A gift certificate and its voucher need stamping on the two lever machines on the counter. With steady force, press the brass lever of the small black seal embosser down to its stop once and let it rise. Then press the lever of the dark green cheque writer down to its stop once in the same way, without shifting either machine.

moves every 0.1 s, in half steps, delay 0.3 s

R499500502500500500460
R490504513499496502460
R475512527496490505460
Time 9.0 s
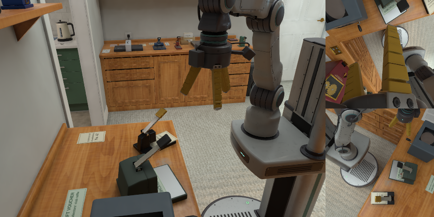C527 R528568395500600500488500599101e575521441

R457520548493484510500
R443528567492476514500
R438532581493472517460
R439532586496472519460
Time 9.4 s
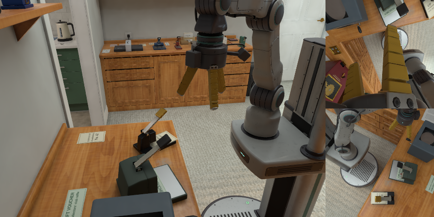C527 R525570399498600498484501599100e575521443

R443532590497472520460
R447534595501472523460
R451534600502472524460
R456532604507474525460
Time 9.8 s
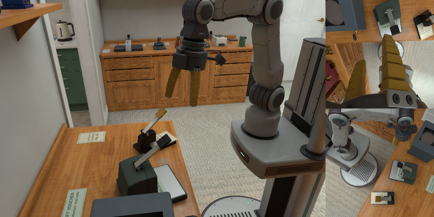C527 R513577415487599492464502593071e578518452

R462532606509474524460
R468534608512474524460
R472534609516476522500
R477532612519476521500
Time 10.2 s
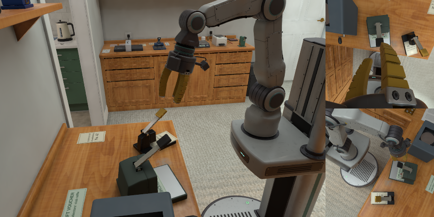C527 R503584434472596491447493584037e582516460

R482532611522476521500
R490532612525478521500
R496532609526480519500
R500530607528482516500
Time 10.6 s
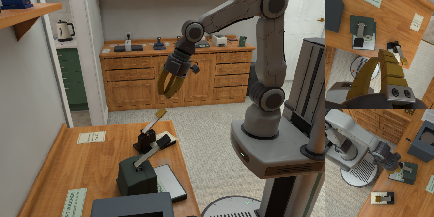C527 R498591455459591495435474572003e586515464

R504530605531482515500
R510530604532484514500
R515530601532484511500
R519528599534486508500
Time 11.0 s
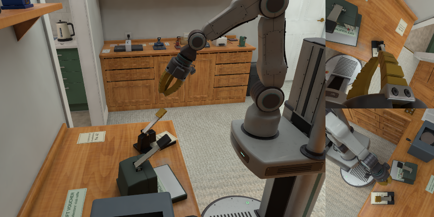C527 R497598475447585505430454555001e588514467

R519524586531488505500
R517520567525492503500
R512514544516496502500
R508506523
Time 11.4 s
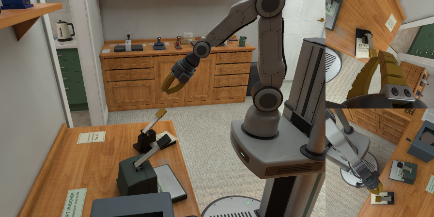C527 R500604494440578517429438534001e587515469

hold
hold
hold
hold
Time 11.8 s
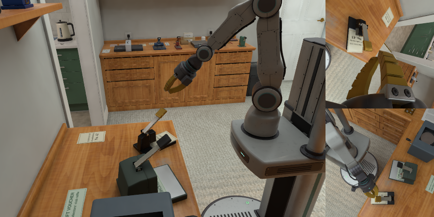C527 R502606501438575522429434526001e586515471

R498500503
hold
R496502502
hold
hold
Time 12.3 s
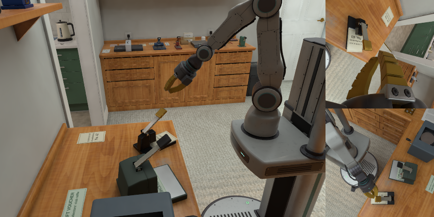C527 R503606502438575523429434526001e586515471

hold
R483514503500498500500
R466532502
R448552504500496500500
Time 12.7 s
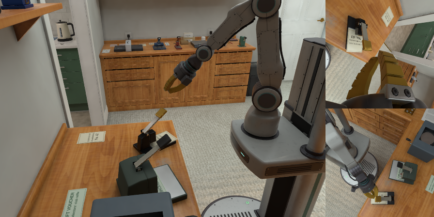C527 R502606502438575523429434526001e586515471

R441564506498496499500
R447570508
R462570511
R482562514500500500500
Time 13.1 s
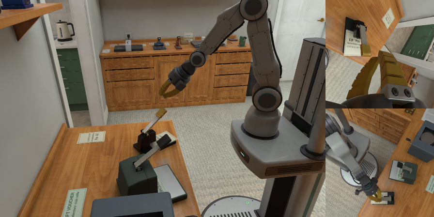C527 R494614502438575521429434524001e576517474

R498552516500502500500
R509540514500504500500
R514532515500504500500
R517528515500504500500
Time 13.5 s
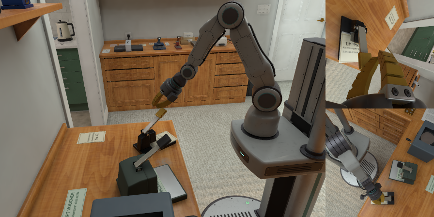C527 R488628505439576521428435524001e560525480

R518530513500504500500
R516532512498504499500
R514532511498504499500
R513532510
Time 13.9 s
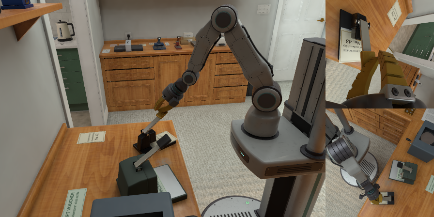C527 R490634507439576523429435526001e555528483

R511532508498502499500
R510532507498502499500
R508532506
R505530504
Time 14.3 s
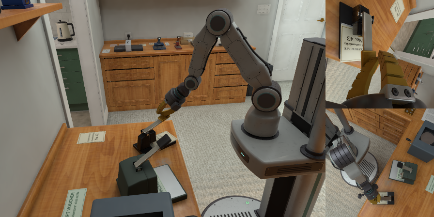C527 R493640509439576525430435528001e551531485

R503528502
R500526500498500499500
R500530500
hold
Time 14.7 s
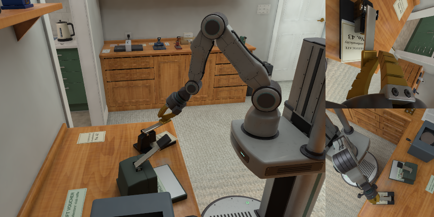C527 R494646510440576525430435529001e547535488

hold
R501526498
hold
R501522498
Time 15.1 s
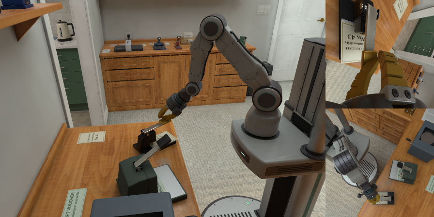C527 R494647510439575526431434529001e546537489

R501508498
R500490497
R494468495498498499500
R486450489500496500500
R479444485500494500500
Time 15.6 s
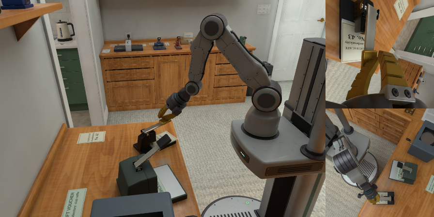C527 R494646510440576525430435529001e547536488

R475446479500492500500
R475438469500490500500
R479430457500488500500
R488426436500484500500
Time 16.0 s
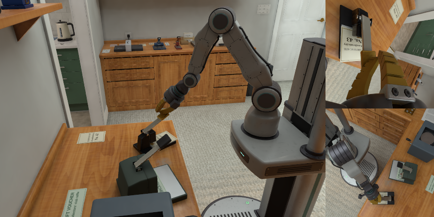C527 R491635508440576523429435527001e553530484

R496430418500480500500
R505436406500478500500
R512444400500476500500
R518452394500474500500
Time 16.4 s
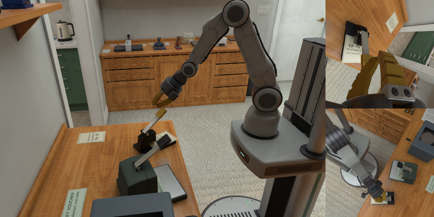C527 R488621497438576517426436520001e563523477

R524458393498474499500
R530462393498474499500
R535464392498472499500
R541468391498470499500
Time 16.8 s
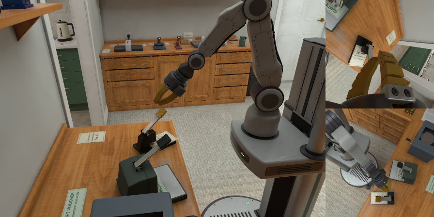C527 R491610477436576507424435507001e576517469

R545472392498470499500
R550478392498468499500
R549482397498468499500
R541488411498472499500
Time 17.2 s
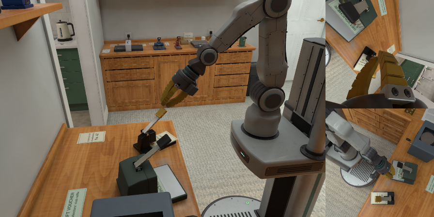C527 R499602456436577494424436491001e589514465

R531494431498478499500
R516498457
R506500482498494499500
hold
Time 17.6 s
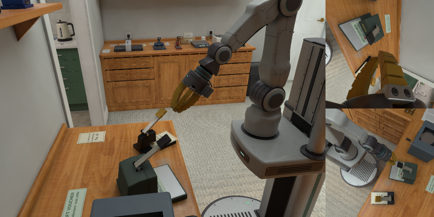C527 R509598438439577481427436476001e597514465

hold
hold
hold
R478512493
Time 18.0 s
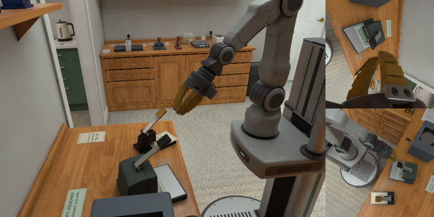C527 R510598434440577479428436474001e598514466

R456524485
R435538477
R426546475
R429554478
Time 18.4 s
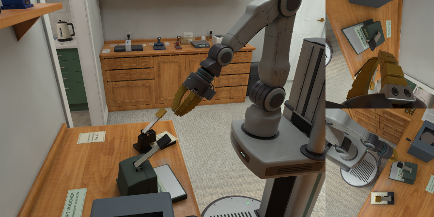C527 R508600433440577479428436474001e596514465

R443556483
R467556491
R490552500
R508542506
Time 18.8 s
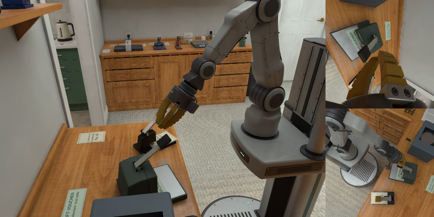C527 R494610427440577479427437473001e578517458

R516534509
R517530510
R517532510500500500500
R517532510
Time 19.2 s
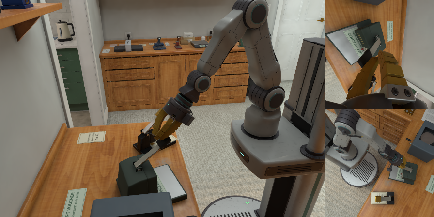C527 R492620427440577478428436474001e567521454

R516534509
R514534508
R511534508
R508534506
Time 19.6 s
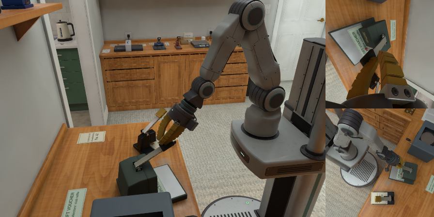C527 R495626428439577478428436474001e565522453

R506534505
R502532504
R500530503
R498528503
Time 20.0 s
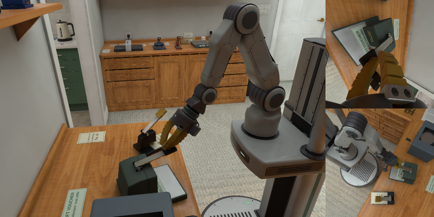C527 R498633429439577478428436474001e560525452

R496530502
R496530502
hold
R499526502
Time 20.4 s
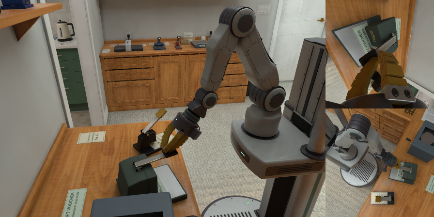C527 R498636430439576478429435474001e557527451

hold
R499524502
R499510502
R496492502
R491472498
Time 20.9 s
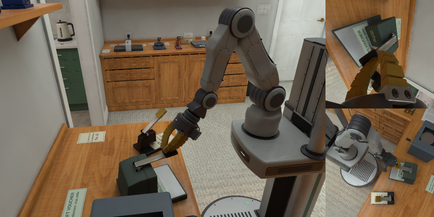C527 R498636430439576478428435474001e556527450

R485452497
R478446493
R473448493
R472446491
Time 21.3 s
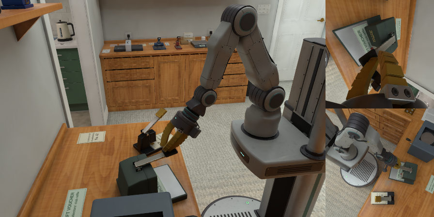C527 R498633429440577479428436473001e560525452

R473442493
R488442499
R500446503
R505468504
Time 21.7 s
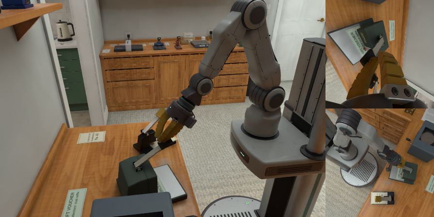C527 R493621427440577479428436474001e567521454

hold
hold
hold
hold
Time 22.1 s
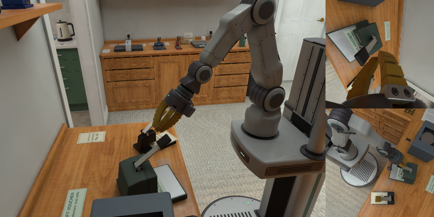C527 R492611427440577479428436474001e574518457

R506486505500500500540
R515470506500500500540
R526452512500500500540
R532440514500500500540
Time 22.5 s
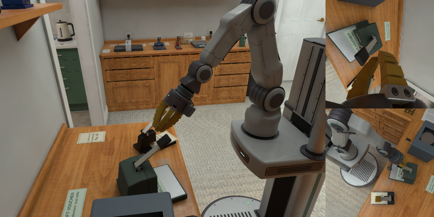C527 R492611427440577479428436473001e574518457

R537434515500500500540
R535436513500500500540
R529448511500500500540
R518464509500500500540
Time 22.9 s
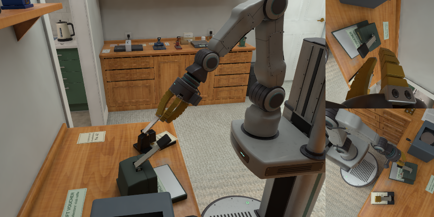C527 R498600429440577478428436473021e584515460

R508482506500500500540
R500494503500500500540
R499500502501500498540
R499502502501500498532
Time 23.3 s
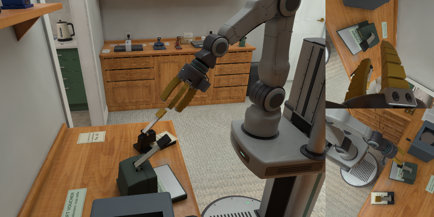C527 R504590431439576478428436473055e596514465

hold
hold
hold
hold
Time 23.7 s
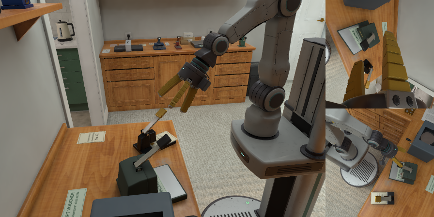C527 R504590431440577478428436473089e597514465

hold
hold
hold
hold
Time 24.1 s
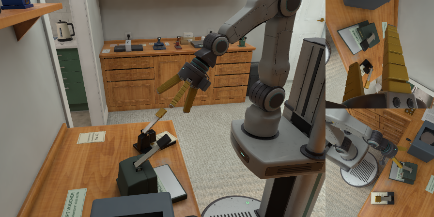C527 R504590431440577478428436473100e597514465

hold
hold
hold
hold
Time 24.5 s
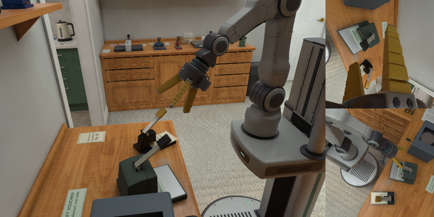C527 R504590431440577478428436473100e597514465

hold
hold
hold
hold
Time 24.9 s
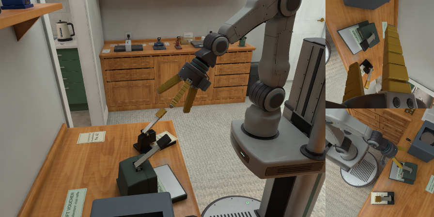C527 R504590431440577478428436473100e597514465

done
